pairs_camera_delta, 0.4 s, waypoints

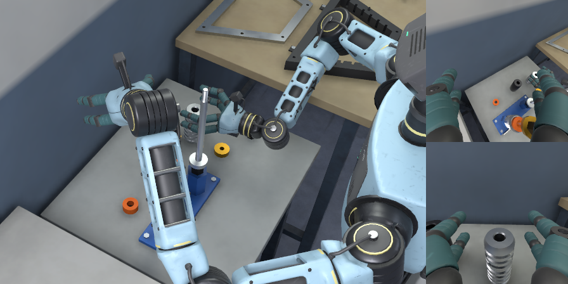R -45 -91 1514, -90 -32 30, 44 -65 62, 89, tips 19 -53 131, 19 53 131, -19 53 131, -19 -53 131. L -174 -80 1101, -37 -16 92, 89 -34 30, 112, tips 19 66 131, 19 -66 131, -19 -66 131, -19 66 131. Base. Camera 1897, 8 -66 -74

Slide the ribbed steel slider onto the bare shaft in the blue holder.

R: position x=-29 y=+10 z=+35 rotation rx=-0.3 ry=+0.0 rz=+0.5 grip=-33 thumb thumb_x=+0 thumb_y=+18 thumb_z=+0 index index_x=+0 index_y=-18 index_z=+0 middle middle_x=+0 middle_y=-18 middle_z=+0 ring ring_x=+0 ring_y=+19 ring_z=+0 | L: position x=+0 y=+0 z=+0
